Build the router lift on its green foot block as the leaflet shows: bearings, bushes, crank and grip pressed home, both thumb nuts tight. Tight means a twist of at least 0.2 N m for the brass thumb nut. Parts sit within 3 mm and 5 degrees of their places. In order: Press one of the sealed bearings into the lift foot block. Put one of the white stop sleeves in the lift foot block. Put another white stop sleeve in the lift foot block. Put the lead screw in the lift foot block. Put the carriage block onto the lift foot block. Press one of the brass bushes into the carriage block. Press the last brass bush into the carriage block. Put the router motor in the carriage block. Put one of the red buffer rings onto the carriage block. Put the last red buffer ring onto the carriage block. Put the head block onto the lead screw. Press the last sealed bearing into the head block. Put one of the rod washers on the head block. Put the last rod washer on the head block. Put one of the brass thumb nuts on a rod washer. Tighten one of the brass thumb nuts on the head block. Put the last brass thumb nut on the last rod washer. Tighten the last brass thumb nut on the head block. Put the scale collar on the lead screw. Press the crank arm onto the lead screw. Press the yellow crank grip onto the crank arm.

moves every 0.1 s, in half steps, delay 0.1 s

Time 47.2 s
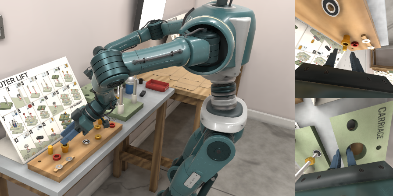C525 R453662603500600500410500544017e518582631 L436658488431571483524500403039e481569441

R506394489 L500520500
R509394486 L502516500
R509396486 L500510500500500502500
R514396482 L500504500500500502461
R531408478
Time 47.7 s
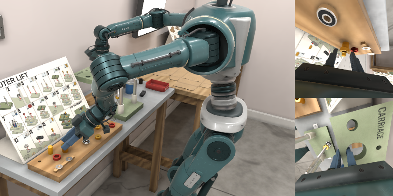C525 R456636599500600500410500544017e519570637 L437663488431570483523500403039e481572443

R553424470
R574448467
R590470462
R596486461e525486528
R596492461
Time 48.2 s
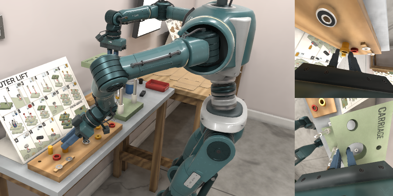C525 R471619591500600501410500544017e525562644 L437663488431570483524500403028e481572443

R594496460
R587500463
R565508475
R538514485
R516510493
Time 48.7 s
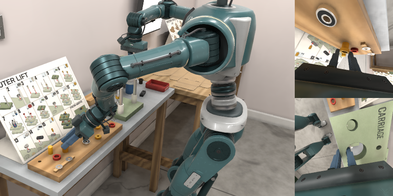C525 R494619582500600501410500544017e529561648 L437663488431570483524500403028e481572443

hold
R500498498502500502500
hold
hold
R502508502
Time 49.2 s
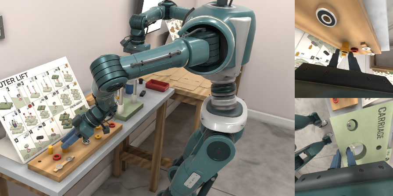C525 R496620581500600501410500544017e529562648 L437663488431570483524500403028e481572443

R504518503
R502528502500500502500
R500534500
R500544500
R500548500
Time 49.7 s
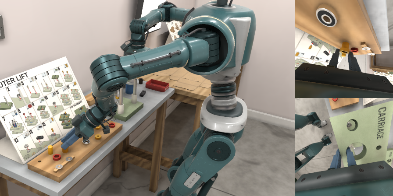C525 R496626582500600501410500544017e529565649 L437663488431570483524500403028e481572443

R500544500
R500538500
R500538500502500502500
R500546500
R500558500e499526494
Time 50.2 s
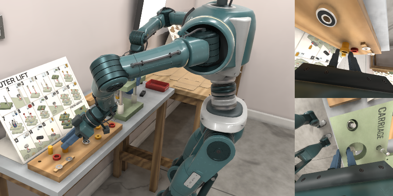C525 R496638582500600501410499544017e529571648 L437663488431570483524500403028e481572443

R502568500e498526491
R500560500
R500544500
R500522500
hold
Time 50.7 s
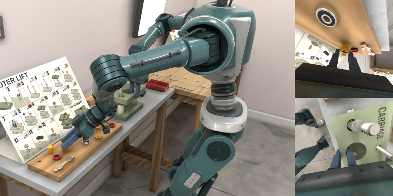C525 R496654582500600501410499544017e529578646 L437663488431570483524500403028e481572443

hold
hold
R500502500
R500506500500500500500
R500508500
R498506500
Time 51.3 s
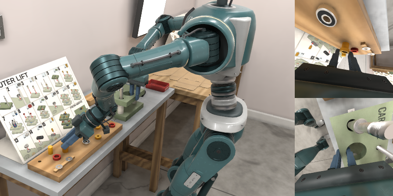C525 R496656582500600501410499544017e529579645 L437663488431570483524500403028e481572443

R500504500
hold
R500498500
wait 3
R500500500500500500514
R500500500500500500513
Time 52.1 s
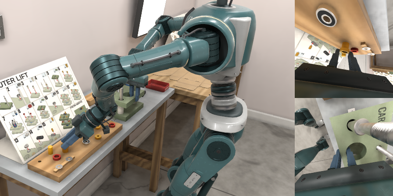C525 R496657582500600501410500544017e529580645 L437663488431570483524500403028e481572443

hold
hold
R502488500 L502488500500502500500
R502468500 L503466505
R512448509 L509448524500506500500e508486483
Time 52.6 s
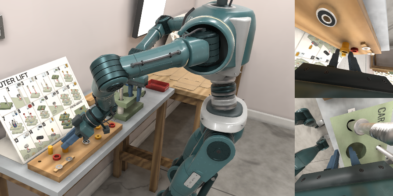C525 R496656582500600501410500544030e529579645 L437662488431570484523500403028e481572443

R534436523 L516440559500514500500
R553434540 L525442583500520500500
R562440554 L527444596500524500500
R553452566 L528448598500526500500
R536464583 L528450598500526500500
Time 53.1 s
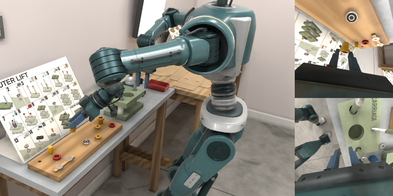C525 R506641589500600501410499544030e539571655 L442647504429570494509500400028e479567445

R515478595 L530452598500524500500
R497490602 L534452599500524500500
R485498603 L536454600500526500500
R478502604 L538456600500528500500e480476565
R478502604e545486509 L540458600500528500500
